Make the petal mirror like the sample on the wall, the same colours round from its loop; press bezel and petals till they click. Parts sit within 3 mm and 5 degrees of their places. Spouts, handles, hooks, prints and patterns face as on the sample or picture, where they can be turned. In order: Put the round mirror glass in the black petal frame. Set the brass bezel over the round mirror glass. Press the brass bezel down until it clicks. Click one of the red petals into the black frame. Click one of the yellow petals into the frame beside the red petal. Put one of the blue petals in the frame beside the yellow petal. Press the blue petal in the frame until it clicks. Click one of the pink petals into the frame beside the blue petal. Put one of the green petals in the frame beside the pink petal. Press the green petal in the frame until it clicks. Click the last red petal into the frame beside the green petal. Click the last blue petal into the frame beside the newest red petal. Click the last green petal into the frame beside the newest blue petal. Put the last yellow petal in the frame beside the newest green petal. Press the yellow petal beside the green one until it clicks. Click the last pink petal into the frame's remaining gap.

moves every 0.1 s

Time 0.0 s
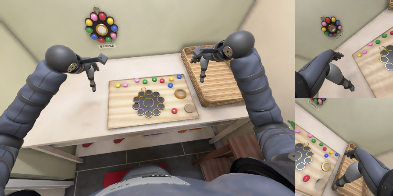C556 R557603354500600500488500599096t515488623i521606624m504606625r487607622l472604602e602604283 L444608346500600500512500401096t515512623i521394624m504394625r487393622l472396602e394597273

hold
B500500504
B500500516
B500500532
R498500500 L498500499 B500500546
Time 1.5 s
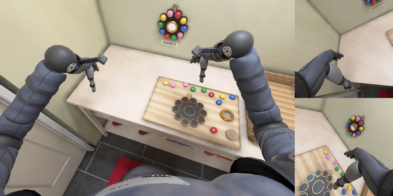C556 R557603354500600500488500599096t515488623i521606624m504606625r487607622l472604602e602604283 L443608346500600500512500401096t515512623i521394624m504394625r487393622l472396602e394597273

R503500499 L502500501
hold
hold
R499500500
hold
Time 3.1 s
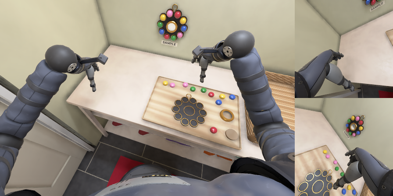C556 R557603354500600500488500599072t515488623i515605624m506544576r490540568l478538563e602604283 L443608346500600500512500401096t515512623i521394624m504394625r487393622l472396602e394597273

Rr500500498l501500498
R502502499500501500500r500500499
R504507497499503501500l500500498
R508512495498506502500
R511517493497509502500e507504486
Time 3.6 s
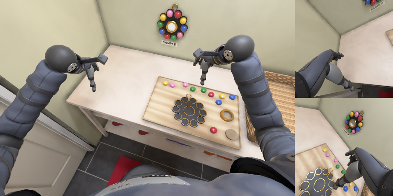C556 R559607353498600498495502600072t515488623i515606624m506544575r490540566l478539560e603605280 L443608346500600500512500401096t515512623i521394624m504394625r487393622l472396602e394597273

R515522491497511502500e510503481
R518525488496513502500e510504477
R521528485496516502500e511504473
R523531482496518502500e512503469
R526532479496518501500e514501466
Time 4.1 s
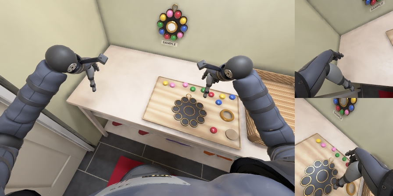C556 R570623344492599492523510597072t515488623i515606624m506544575r490540566l478539560e609608266 L443608346500600500512500401096t515512623i521394624m504394625r487393622l472396602e394597273

R529532476497519500500e515498464
R530532473497520499500e515496463
R530530471497520499500e515492464
R531527470498519498500e515489464
R531524469499518497500e515485465
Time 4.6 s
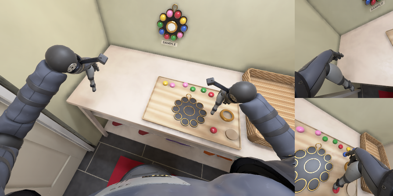C556 R587639329490599491557513581072t515488623i515606624m506544575r490540566l478539560e617604246 L443608346500600500512500401096t515512623i521394624m504394625r487393622l472396602e394597273

R529521469500517497500e515482468
R528518470501516496500e514481471
R526515471501515496500e513479474
R523511472501513496500e512478478
R520509475502511496500e510479481
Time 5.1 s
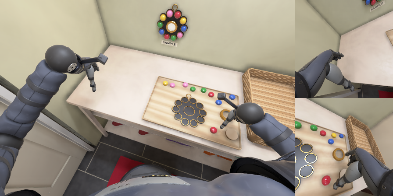C556 R601648313495600495578507562072t515488623i515606624m506544575r490540566l478539560e624593230 L443608346500600500512500401096t515512623i521394624m504394625r487393622l472396602e394597273

R518507478502509497500e509480484
R515505480501508497500e508482488
R512503483501506497500e507483491
R510502487502505498500e506485493
R508502490502504499500e504488495
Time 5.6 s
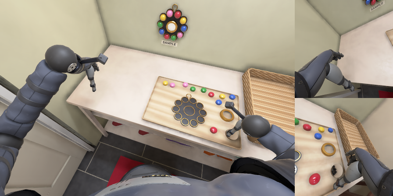C556 R609650303499600500586501552072t515488623i515606624m506544575r490540566l478539560e628583223 L443608346500600500512500401096t515512623i521394624m504394625r487393622l472396602e394597273

R505501492501502499500e503491497
R503501495500501499500e502495499
hold
hold
R500503500t500502500i500499500
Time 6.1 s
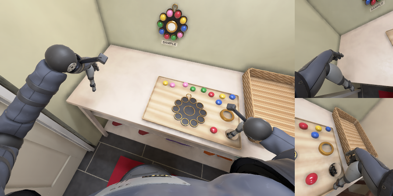C556 R610650302500600500586500550072t515488623i515605624m506544575r490540566l478539560e629580222 L443607346500600500512500401096t515512623i521394624m504394625r487393622l472396602e394597273

R501507499t500510501i500491501
R501509499t500513501i500488501
R501508499t500508501i500492501
R500508499t500514501i500486501m500500498r500500499l501500499
R501508499t500504500i500495500m500500499r499500500l501500500
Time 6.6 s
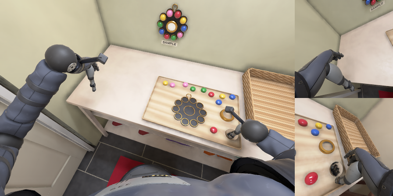C556 R610655301500600500586500550046t515505625i515588626m506544573r490540566l479539559e628582222 L443607346500600500512500401096t515512623i521394624m504394625r487393622l472396602e394597274

R501509499t500511500i500489500r500500499
R501509499t501526497i501475497m500500497r500500497l500501498
R501508499t500498500i500503500m500500501r500500501l500500501e499501501
R501507499l500500501e500500501
R500504500r500500502
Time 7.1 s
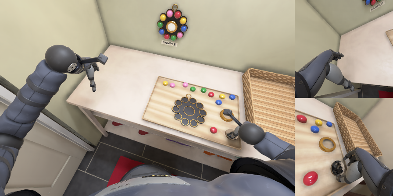C556 R611659301500600500586500550042t515508625i515587626m506544574r490540566l479539560e627584222 L443608346500600500512500401096t515512623i521394624m504394625r487393622l472396602e394597273

R500502500
hold
R500500499
hold
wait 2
R500510500500498500500
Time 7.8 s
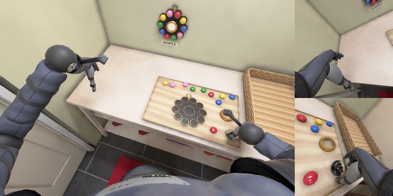C556 R611660301500600500586500550047t515505625i515589625m506544574r490540566l479539560e627584222 L443608346500600500512500401096t515512623i521394624m504394625r487393622l472396602e394597273

R499519501500497500500
R499516501500498500500
R500508500
R501509498t501501500
R501510499t501501500i500499500
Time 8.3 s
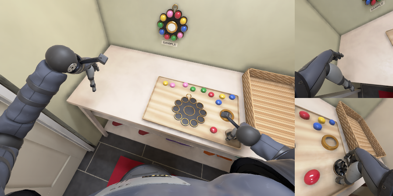C556 R611664302500600500585500553047t514504624i515589625m506544574r490540566l479539560e627586222 L444608346500600500512500401096t515512623i521394624m504394625r487393622l472396602e395597274

hold
R501511498
Rt502502500
hold
R501508498t502501501i501501501
R501496498t503501501i502501501e504493501
R501484499499500500500t503500501i502501501
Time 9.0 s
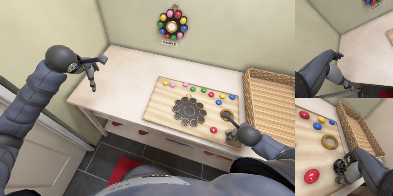C556 R611663301500600500585500553047t516505625i515590626m506544574r490540566l479539560e627585222 L443608346500600500512500401096t515512623i521394624m504394625r487393622l472396602e394597273

R501484501500497500500t500499500i500501500
R500493500500495500500
R499499500500496500500
hold
hold
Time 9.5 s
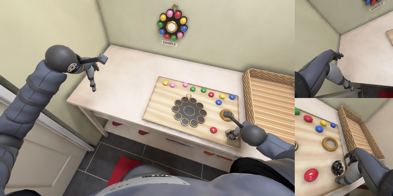C556 R611660301500600500582500558049t516504625i515591626m506544574r490540566l479539560e629581222 L443608346500600500512500401096t515512623i521394624m504394625r487393622l472396602e394597274

R501500500
hold
hold
hold
hold
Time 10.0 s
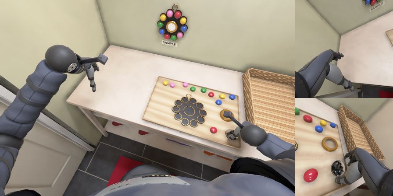C556 R611660301500600500582500558049t516504625i515591626m506544574r490540566l479539560e629581222 L443608346500600500512500401096t515512623i521394624m504394625r487393622l472396602e394597273

R500511500t500501500i500498500
R500520500t500508500i500492500m500500499r500500499l500500499
R500516500t500501500i500499500m500499500r500501500l501500500
R499508499500500500500t500510500i501491500m500500499r500500499l500500499e499503502
R500510499t500499500i501501500m500500501r500500501l500500501
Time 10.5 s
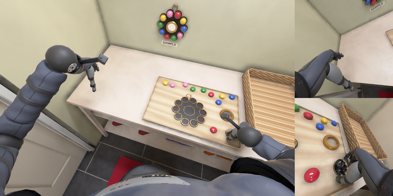C556 R611664302500600500582500558043t514507624i514587626m506543574r490540566l479539559e628584223 L444608346500600500512500401096t515512623i521394624m504394625r487393622l472396602e395598274

R501511499t500497500i501501500
Rt501497500
Ri501503500
Rt502497500i502503500l500500499
Ri502504500
R501510498t502496500
R501505498i502504500
R500500499i502505500
R499499501t501497500
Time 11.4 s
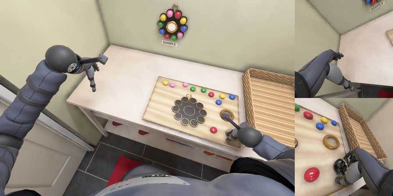C556 R611664301500600500582500557048t516503624i516590625m506544575r490540567l478539559e628584222 L443608346500600500512500401096t515512623i521394624m504394625r487393622l472396602e394597274

R498500502t499501500i500502500
Rt499502500i499499500
Ri499497500
hold
hold
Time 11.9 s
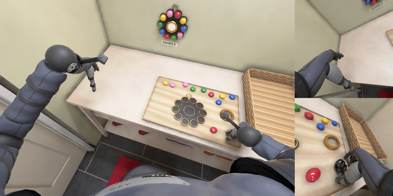C556 R610664302500600500582500557047t515504624i515589625m506544575r490540567l478539559e627584222 L443608346500600500512500401096t515512623i521394624m504394625r487393622l472396602e394597274

Rt500505500i500495500
R500501499i500494500
Rt500505500i500494500
R500502500t500505500i500494500
R500502500i500494500
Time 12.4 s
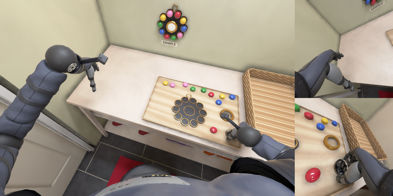C556 R610664302500600500582500558040t515509624i515584625m506544575r490540567l478539559e627584223 L443608346500600500512500401096t515512623i521394624m504394625r487393622l472396602e394597274

Rt500504500
R500500499t500504500i500494500
R500497499
R500488500t500502500i500498500r500500499
R498480502t501508500i501493500m500500498r500500498l501500499e506489503
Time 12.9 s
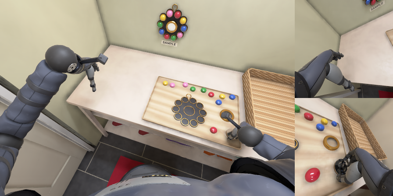C556 R610662301500600500582500558036t514511624i515580625m506544575r490540566l478539559e628583222 L443608346500600500512500401096t515512623i521394624m504394625r487393622l472396602e394597273

R490480507t501513499i501488499m500500497r500500497l501500497e505495510
R479483514t501515498i501486498m500500497r500500497e500508518
R469489522t501516498i501485498m500500497r500500497l501500497
R461495528m500500497r500500497
R458498530i502485498m500500497r500500497l500501498
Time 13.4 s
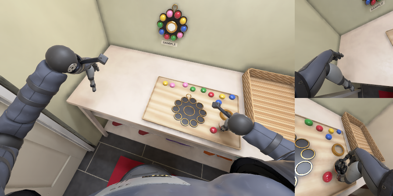C556 R597655311500600500582500557033t515513624i515579625m506544570r490540562l479539555e625591233 L443608346500600500512500401096t515512623i521394624m504394625r487393622l472396602e394597273

R457499530m500500497r500500497l500500498
R457500530
R457499530m500500497r500501497l500501498
R457499530
R459500529m500500497l500501498
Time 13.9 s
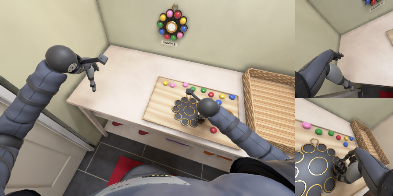C556 R573654327500600499582500557033t515513624i515579625m506544566r490541558l479541552e606613252 L443608346500600500512500401096t515512623i521394624m504394625r487393622l472396602e394597273

R466503524r499501499l500501499e470516529
R475506518e478510521
R487512509m500501498r500501499l500501499e488506508
R496516502
R500512499
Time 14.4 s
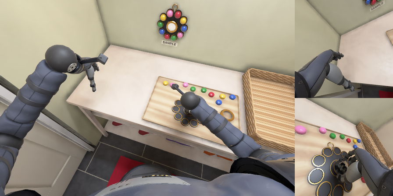C556 R562659335500600499582500557034t515513624i515579625m506545563r490542556l478542551e596618261 L443608346500600500512500401096t515512623i521394624m504394625r487393622l472396602e394597273

Rr499501499
hold
hold
hold
hold
R499502501
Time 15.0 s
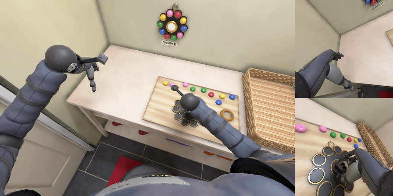C556 R562660335500600500582500558034t515513624i515579625m506545562r489542556l478542551e596619261 L443608346500600500512500401096t515512623i521394624m504394625r487393622l472396602e394597273

R498504502
R498505502
R499505501
R500504500
R500503499
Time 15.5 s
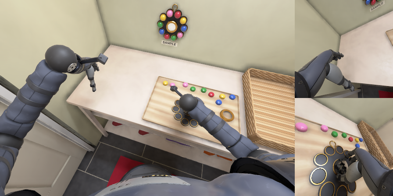C556 R561663336500600500582500558034t515513624i515579625m506545562r489542556l478542551e595619261 L443608346500600500512500401096t515512623i521394624m504394625r487393622l472396602e394597273

hold
hold
R500500500t501512499i501488499
Rt500504500i500496500
R500499500t500499500i500501500
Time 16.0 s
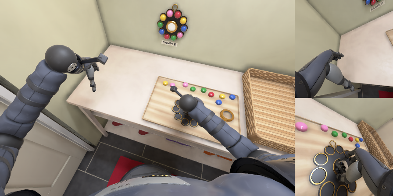C556 R561663336500600500582500558035t515513624i515580625m506545562r489542556l478542551e595619261 L443608346500600500512500401096t515512623i521394624m504394625r487393622l472396602e394597273

R500497500t500498500i500502500
R501489500t500497500i500503500
R502480500t500496500i500504500
R510480499500502500500t500489500i500511500m500499505r500500503l500498504
R519485497500504500500t500488500i500512500m500499506r500499503l500499503
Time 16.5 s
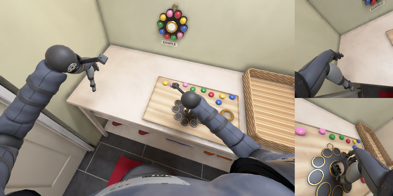C556 R563656336500600500582500557044t515506625i515587626m506544563r490542556l478541551e596618261 L443608346500600500512500401096t515512623i521394624m504394625r487393622l472396602e394597273

R531492495500507500500i500509500m500500506r500498507l501498506e518490492
R542497493500510500500m500500506r500499504l501500503e522488487
R547499492500512500500m500500506r500500504l500500503e522489484
R549500492500513500500r500500502l500500502e520489484
R549500493500513499500r500500502e518488485
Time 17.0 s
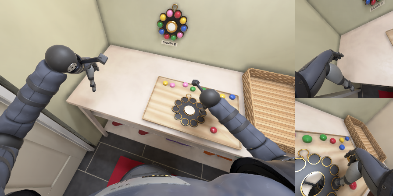C556 R583654332500600500591500542057t515497624i515596626m506544573r490541563l478540557e607612254 L443608346500600500512500401096t515512623i521394624m504394625r487393622l472396602e394597273

R549500493500513499500r500500502e516488486
R547502493500512500500l501500501e514489486
R543504493500510500500e512490488
R535508494500508499500r500499501
R525510496500506499500l500499501
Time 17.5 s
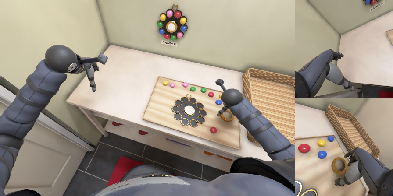C556 R608655328500600500598500521057t515497624i515596626m506544574r490541565l479540559e614607247 L443608346500600500512500401096t515512623i521394624m504394625r487393622l472396602e394597273

R513506498
hold
R500500500500500500500
hold
hold
R498503502
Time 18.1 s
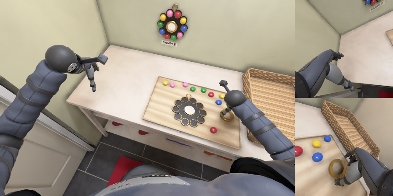C556 R613658328500600500598500517057t515497624i515596626m506544574r490540566l478539560e614607246 L443608346500600500512500401096t515512623i521394624m504394625r487393622l472396602e394597273

R497506503
R498510502
R499513501
R499513500
R500509500
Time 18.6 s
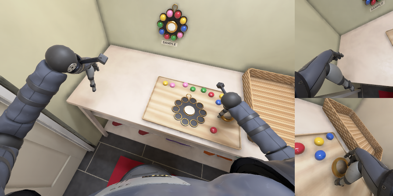C556 R612663328500600500598500518057t515497624i515596626m506544574r490540566l478539560e612609247 L443608346500600500512500401096t515512623i521394624m504394625r487393622l472396602e394597273

R500504500
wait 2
Rt500505500i500496500
hold
Ri500496500
Rt500504500i500496500
Rt500504500i500496500
Rt500504500i500496500
R500499500t500505500i500495500
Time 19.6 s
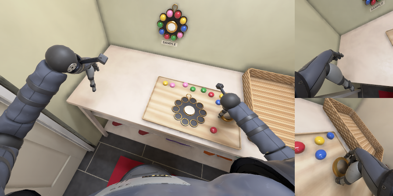C556 R612664329500600500598500517048t515504624i515590625m506544574r490540566l478539560e612609247 L443608346500600500512500401096t515512623i521394624m504394625r487393622l472396602e394597273

R500495500
R500487500t501510500i501490500m500500497r500500497l501501498
R499480500t501515500i501486500
R492479501500499500500m500500497r500500497l501501497e505495505
R483483503500497500500t500516500i501484500m500500497r500500497
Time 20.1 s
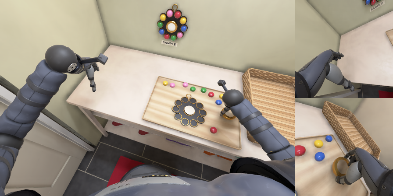C556 R611657329500600500598500518046t515505624i515589625m506544571r490540563l479540557e613607248 L443608346500600500512500401096t515512623i521394624m504394625r487393622l472396602e394597273

R471490504500495500500m500500497l501500498
R460495506500494500500m500500497r500500497l500500498
R452499507500493500500
R448500508500493500500t501516499m500500497r500501497l500500498
R447500508500493500500e477513520
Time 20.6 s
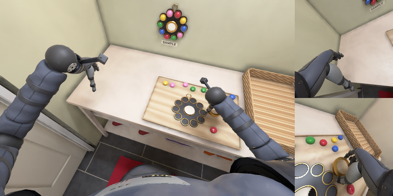C556 R589654332500600500596500529046t515505625i515588625m506544567r490540560l478540554e605614255 L443607346500600500512500401096t515512623i521394624m504394625r487393622l472396602e394597273

R447499507500492500500m500500497r500501497l500501498
R451500507500492501500
R457500506500494501500
R467501504500495500500m500501498r500501499l500501498
R478504503500496500500
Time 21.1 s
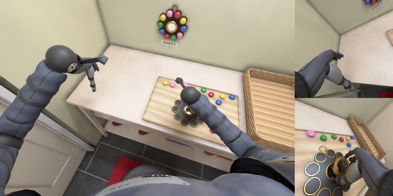C556 R564654336501600500591499541046t515506624i515588625m506544563r490541557l478541552e592620264 L443608346500600500512500401096t515512623i521394624m504394625r487393622l472396602e394597273

R490511501
R498515500r500502499
R500511499e501500499
hold
hold
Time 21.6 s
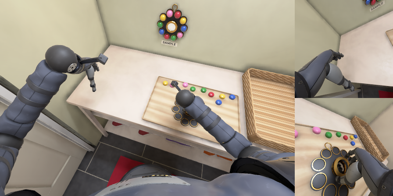C556 R561659336500600500590500543046t515506624i515588625m506545562r490543556l478542550e591620264 L443608346500600500512500401096t515512623i521394624m504394625r487393622l472396602e394597273

hold
R500500500
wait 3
R499503500
R498507501
R499508500
